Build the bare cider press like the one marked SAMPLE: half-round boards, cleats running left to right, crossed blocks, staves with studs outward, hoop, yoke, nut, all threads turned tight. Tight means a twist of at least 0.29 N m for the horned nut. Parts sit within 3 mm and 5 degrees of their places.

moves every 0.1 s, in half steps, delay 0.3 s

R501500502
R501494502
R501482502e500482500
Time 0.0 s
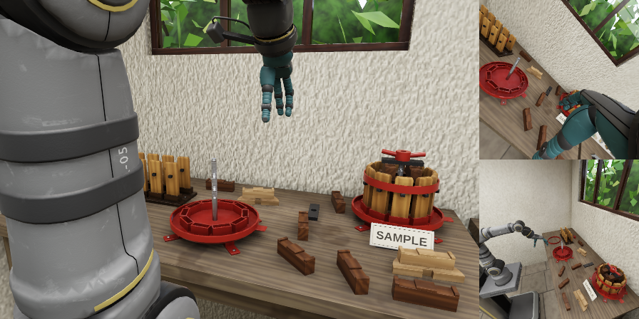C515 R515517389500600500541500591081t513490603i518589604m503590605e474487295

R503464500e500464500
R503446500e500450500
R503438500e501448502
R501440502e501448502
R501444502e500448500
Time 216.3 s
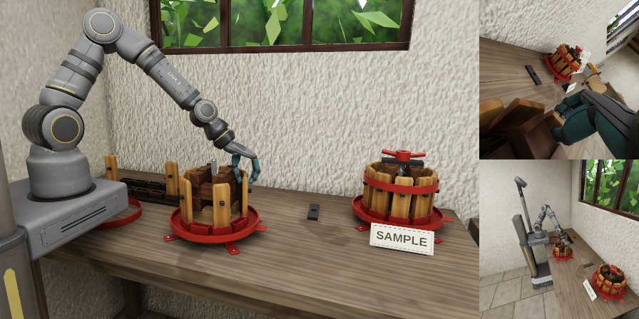C515 R504572464504600497600495495019t512523605i520555606m505555606e416476461

R478442527495532504500
R466456537493542504500
R460468542491548505500
R448480550491556505500
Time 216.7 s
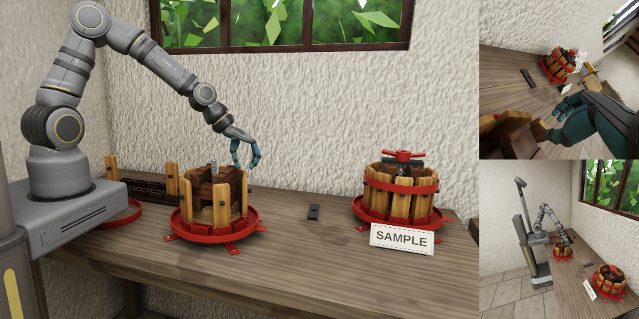C515 R503561465503600496599496490024t512521605i520557606m505558605e410473458

R436490558490564506500
R418500571489574509500
R403508581488584510500
R393514587491592513500
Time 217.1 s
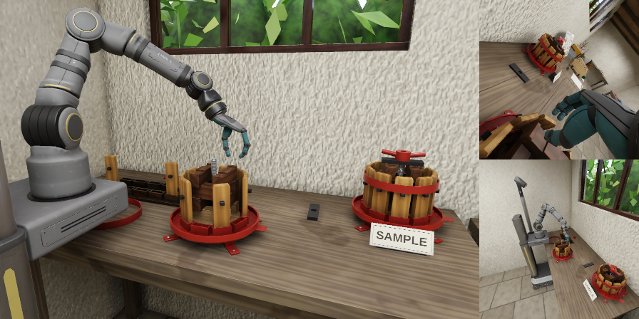C515 R495555473498600491592498461027t512520604i520559606m506560606e402475467

R387520590492596515500
R384524590493596517500
R383528588494596518500
R383530588499596520500
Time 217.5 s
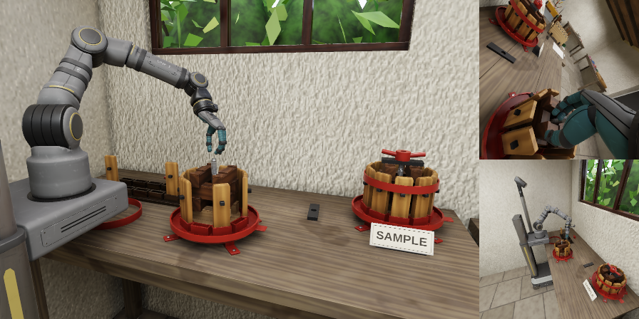C515 R478556486488599489562499421027t512520604i520559606m506560606e397484480

R386532585501594520500
R398534578503584519500
R415536563503570516500
R440538544502550511500
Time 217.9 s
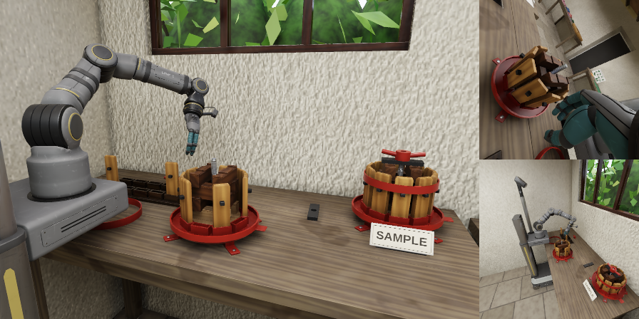C515 R457561502475597497509500400027t512520604i520559606m506560606e399494489

R465540527502532509500
R485528513
R495516504
R500504500
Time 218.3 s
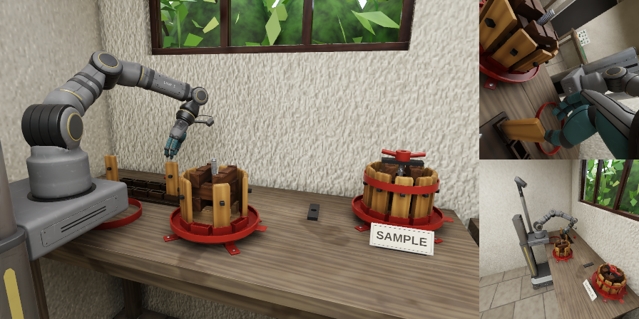C515 R443567513469595509470499405027t512520604i520559606m506560606e401499492

hold
hold
hold
hold
R503498497
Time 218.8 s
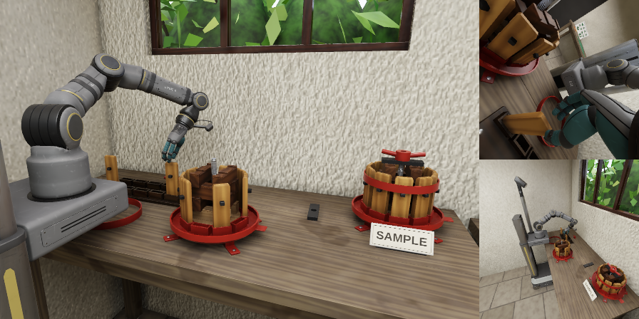C515 R441570514468594511466500406027t512520604i520559606m506560606e402500492

hold
hold
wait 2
R500516500
R501534502502500499500t500503500i500496500m500496500
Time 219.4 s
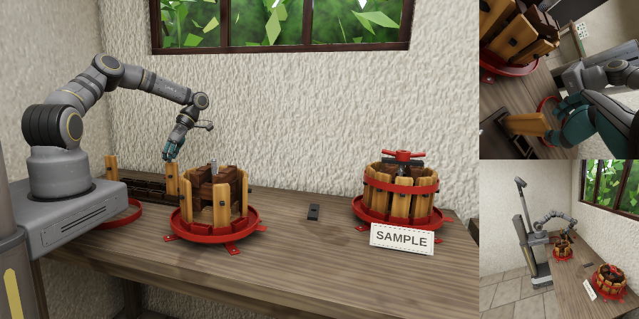C515 R442570514468594511466500406027t512520604i520559606m506560606e402500492

R501546502t500505500i500493500m500494500
R501544502
R500530500t500504500i500493499m500494499
Rt500504500i500493499m500494499
Rt500504500m500494500
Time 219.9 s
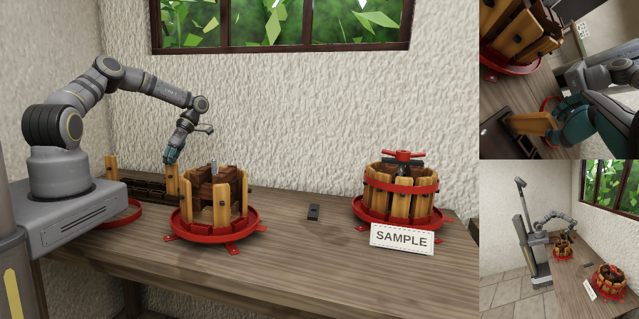C515 R442574514468594512466500406022t512522604i520556606m506557606e402502493

Rt500499500i499500500
R500500500i499501500
Rt501509498i499496499m499498499
Rt502517495i499492498m499495497
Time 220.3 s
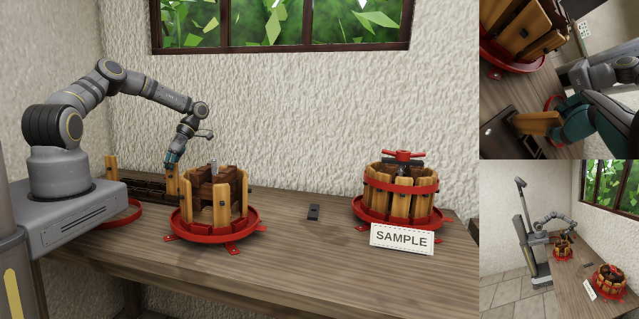C515 R442578514468594512466500406012t512525605i521549605m506550605e403504494

Rt502523492i498489496m499492495
Rt502520492
R502496499t502520493i498489496m499490496
R502480499i498489496m499491496
